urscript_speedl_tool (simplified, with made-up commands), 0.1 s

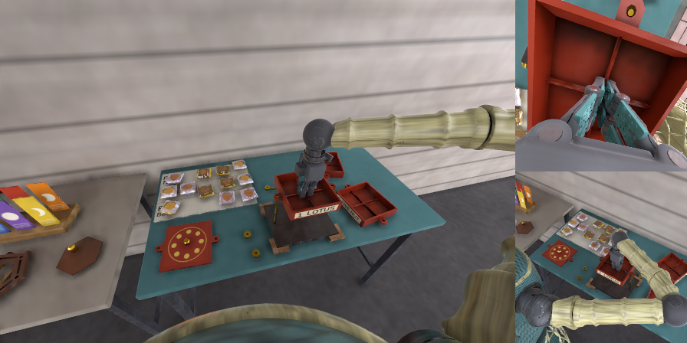R 169 513 474, 0 100 1, 24 1 -97, 4. Base. Head -10 41. Camera 694, 0 66 75, 100 0 0

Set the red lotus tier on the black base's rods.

speedl(in_tool([0.004, 0.001, 0.072, -0.01, 0.00, 0.08]), a=5)
rq_move(254)
set_base([0.000, 0.000, 0.00])
set_head([0.00, 0.00])
